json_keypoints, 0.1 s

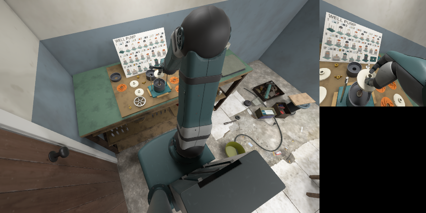R 568 -108 211, 30 19 -93, 80 -58 14, 9, tips 15 28 124, 16 59 125, 6 45 64. Base. Head -24 60. Camera 1 145 797, 46 -21 -86, -41 -91 0
{"arm": {"points": [531.8, -131.4, 322.9, 556.8, -100.1, 208.9, 579.7, -116.7, 212.9], "thumb": [15.2, 28.3, 124.1], "index": [15.9, 59.2, 124.7], "middle": [6.5, 44.6, 64.4]}, "base": [0.0, 0.0, 0.000], "head": [-0.425, 1.042]}

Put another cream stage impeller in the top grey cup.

{"arm": {"points": [532.8, -132.3, 311.6, 561.4, -102.9, 198.4, 577.4, -114.6, 201.2], "thumb": [15.2, 33.6, 123.0], "index": [16.4, 54.7, 123.6], "middle": [6.4, 44.7, 64.4]}, "base": [0.1, 0.0, 0.000]}
